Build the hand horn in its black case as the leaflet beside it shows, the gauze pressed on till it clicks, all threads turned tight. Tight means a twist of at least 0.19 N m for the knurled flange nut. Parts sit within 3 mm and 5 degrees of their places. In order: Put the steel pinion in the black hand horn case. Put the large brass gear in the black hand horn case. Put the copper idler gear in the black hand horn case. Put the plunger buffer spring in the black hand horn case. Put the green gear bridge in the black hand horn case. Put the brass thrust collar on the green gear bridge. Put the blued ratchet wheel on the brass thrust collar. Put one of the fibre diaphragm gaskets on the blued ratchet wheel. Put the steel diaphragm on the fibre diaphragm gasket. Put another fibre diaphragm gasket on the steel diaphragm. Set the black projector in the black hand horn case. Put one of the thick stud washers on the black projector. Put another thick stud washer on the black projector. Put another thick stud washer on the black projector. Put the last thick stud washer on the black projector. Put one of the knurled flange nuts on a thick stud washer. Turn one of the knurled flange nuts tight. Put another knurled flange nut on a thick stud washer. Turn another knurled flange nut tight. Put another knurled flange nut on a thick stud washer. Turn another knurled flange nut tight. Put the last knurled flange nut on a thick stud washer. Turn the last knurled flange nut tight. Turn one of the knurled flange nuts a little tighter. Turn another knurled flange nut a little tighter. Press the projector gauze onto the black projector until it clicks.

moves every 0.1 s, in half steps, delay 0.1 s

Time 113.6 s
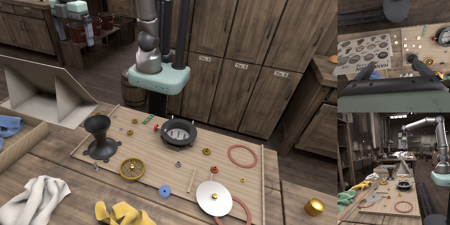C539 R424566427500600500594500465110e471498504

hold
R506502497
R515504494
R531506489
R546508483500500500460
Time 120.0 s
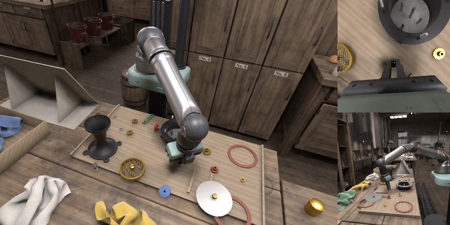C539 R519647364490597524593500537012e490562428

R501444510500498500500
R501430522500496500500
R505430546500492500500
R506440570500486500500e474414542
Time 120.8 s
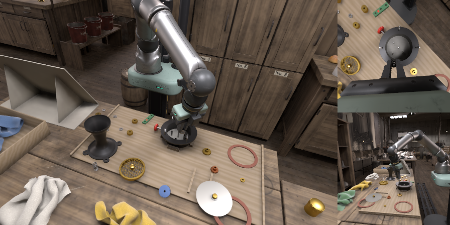C539 R521624387487597522586500551012e484534442

R497534547
R494550529500498500500
R492546517500498500500
R495532509
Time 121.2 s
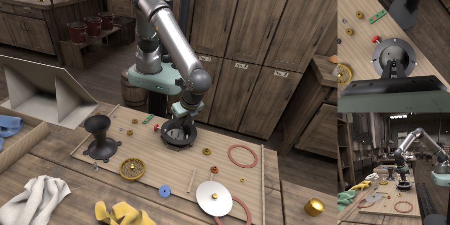C539 R520632396486597522584500555012e483529446

R498516502
hold
hold
hold
R500500500
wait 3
R498502500
R498504500
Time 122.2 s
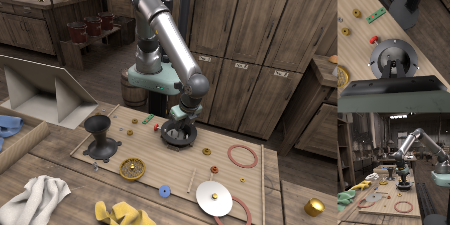C539 R520635397486597522584500555012e483530445

R498508500
R500510500
R500510502
R500510500
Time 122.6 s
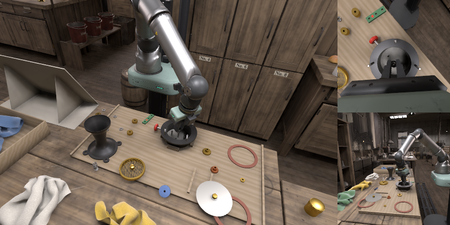C539 R520637397486597522584500555012e483531445

R500510500
R500510500
R500512500
R500512500
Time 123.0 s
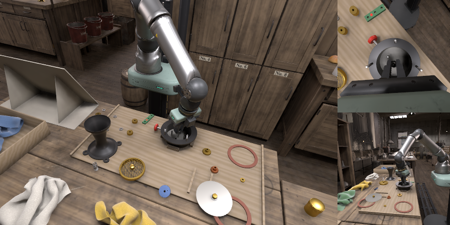C539 R520639397486597522584500555012e483531444

R500510500
R500510500
R500510500
R500510500
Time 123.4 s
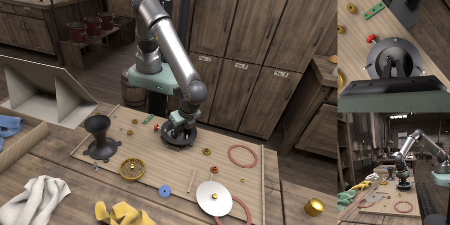C539 R520642397486597522584500555012e483533443

R500510500
R500512500
R500512500
R500510500
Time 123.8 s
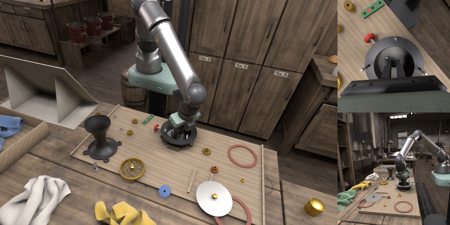C539 R520644397486597522584500555012e483534442

hold
hold
R500500500
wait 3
R500500500500500500510
R500500500500500500505
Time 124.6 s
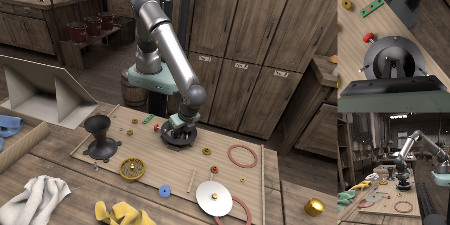C539 R520645397486597522584500555012e483534442

hold
hold
R500496500
R500486500
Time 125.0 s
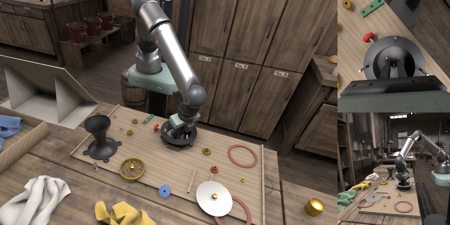C539 R520645397486597522584500555017e483534442

R502468500
R506442497500498500500
R517426489500490498500
R539432476497478494500
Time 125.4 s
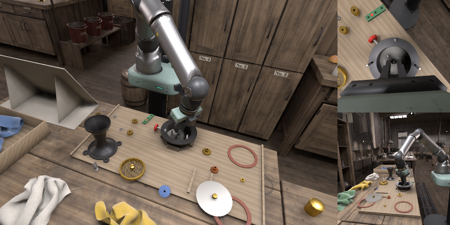C539 R521635396486597521583500556017e483531445

R561450463495468493500
R583472449493456491500
R590492442493450491510
R581510449493456493500
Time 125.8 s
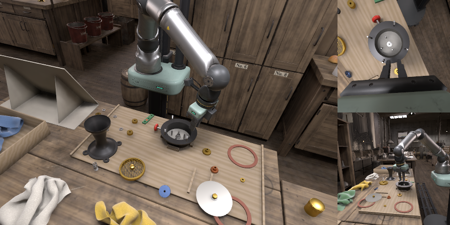C539 R536626387487598513563498577017e488532444

R563530460493466495500
R537552476496480499500
R517560489498490498500
R506550497498496498500
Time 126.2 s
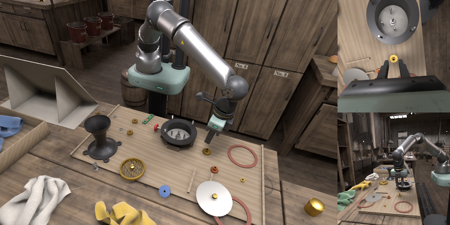C539 R548635379488599507544499590027e498544437

R500532500
hold
R498502500
hold
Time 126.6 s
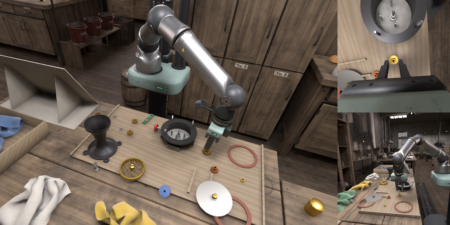C539 R548639379488599506544500590027e498546436

hold
hold
R500508500
R500516500e497512492
R500526500
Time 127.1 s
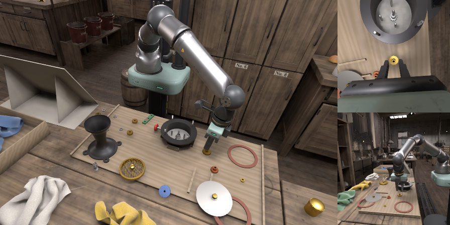C539 R548641379488599506544500590027e498547436

R498530500
R500526500
R500518500
R500510500
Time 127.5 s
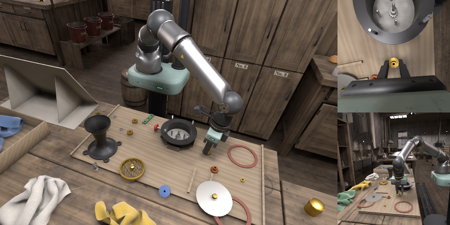C539 R548646379488599506544500590027e498549435

hold
hold
R500500500500500500472
hold
hold
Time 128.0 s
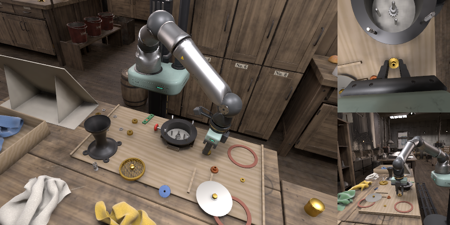C539 R547647379488599506544500590026e498549434

hold
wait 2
R500482500
R498460500
R487438506
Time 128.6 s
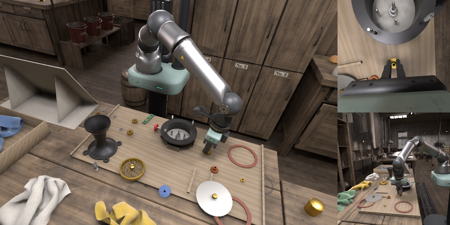C539 R547644379488599506544500590012e497547435

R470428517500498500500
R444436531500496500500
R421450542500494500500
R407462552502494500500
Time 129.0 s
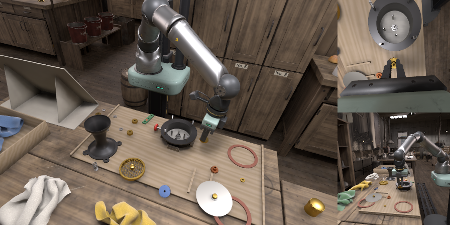C539 R540632383488599505543500590012e491537441

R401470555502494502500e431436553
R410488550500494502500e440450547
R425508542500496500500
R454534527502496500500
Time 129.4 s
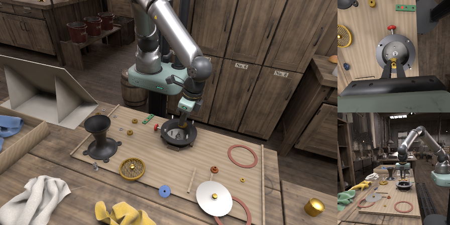C539 R518626396487599505538501592013e475521454

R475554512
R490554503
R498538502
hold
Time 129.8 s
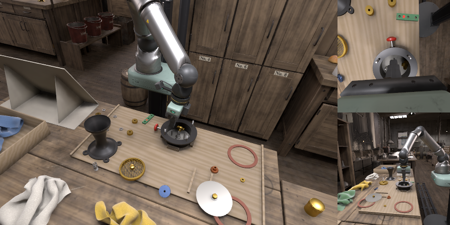C539 R513636399487599505537500593000e474524451

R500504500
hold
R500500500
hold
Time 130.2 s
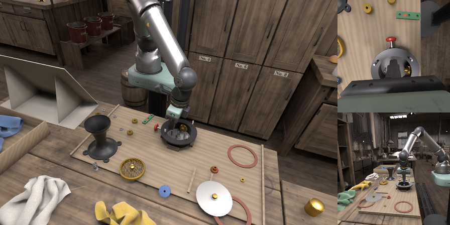C539 R513637399487599505537500593000e474524451

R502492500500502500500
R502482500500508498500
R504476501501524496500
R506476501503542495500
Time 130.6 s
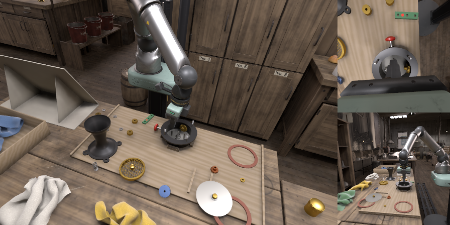C539 R513635399489599506542499591000e474523451

R510482500507562495500
R512490500511578492523
R512496500513584494500
R514496500516584498500
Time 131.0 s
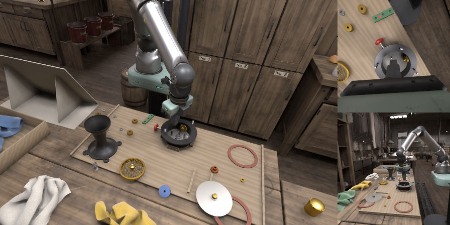C539 R516631399499599516581492558012e474523452

R514494500518584499500
R512496500521584503500
R512496500525582504500
R514498500525580506500e500514486
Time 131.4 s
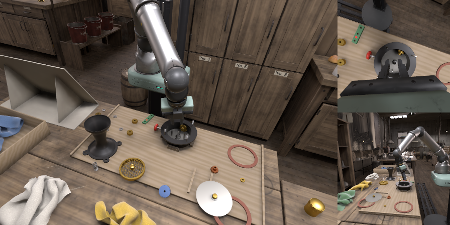C539 R519630399512596527599489496023e476524450

R510506500523568507500
R508514501521552507500
R506520501515534504500
R504520499506516501500
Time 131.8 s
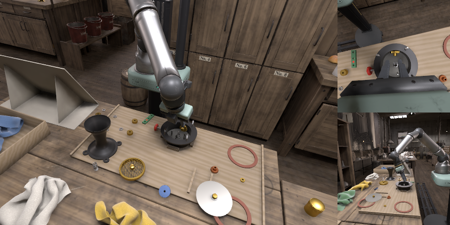C539 R521633399522591535585499448023e476529446

R500512500
R500506500500500500500
hold
R500500500
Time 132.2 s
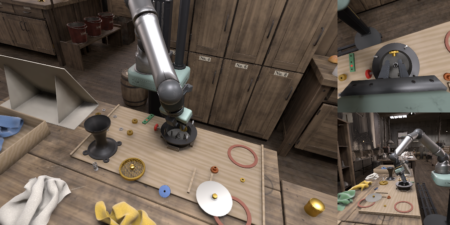C539 R521635399523591536584500446023e476530445

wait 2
R502506502
R505512505500498500500
R507522509500496500500
R510530511500496500500
